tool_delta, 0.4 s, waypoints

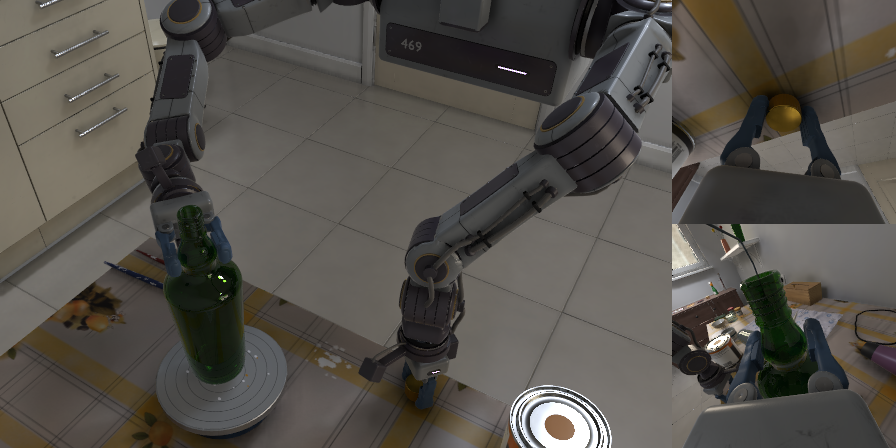R -162 512 546, 38 0 -92, -92 0 -38, 43. L 112 770 553, 0 100 1, -31 -1 95, 34. Base. Camera 793, 0 65 76, 100 1 0

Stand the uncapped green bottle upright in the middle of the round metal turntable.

R501501500500500500491 L501499511500500500466 B500500500
